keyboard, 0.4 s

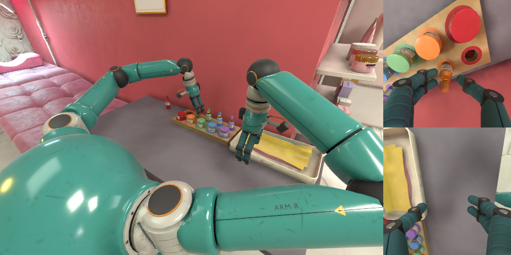R 174 360 417, 6 100 7, -61 9 -78, 79, tips 0 -49 146, 12 47 146, -12 47 147. L 22 431 826, 24 96 10, -38 0 92, 35, tips 0 27 145, 12 -25 146, -12 -26 146. Base. Camera 503, -1 55 83, 100 2 0

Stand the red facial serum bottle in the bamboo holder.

L> a5 r43 w5
